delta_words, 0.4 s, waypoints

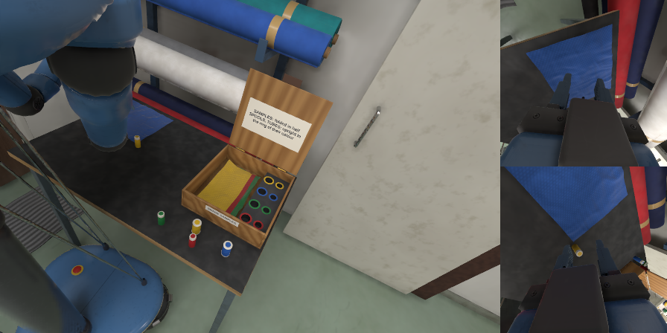R -387 603 875, 29 93 24, 71 -38 59, 46. L -515 605 1028, 29 93 24, 71 -37 59, 46. Base. Camera 753, 15 67 73, 97 -22 0

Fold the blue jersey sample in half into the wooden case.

R right 1 near 1 tipaway 0 L right 1 up 1 near 1 tipaway 0 B506501553
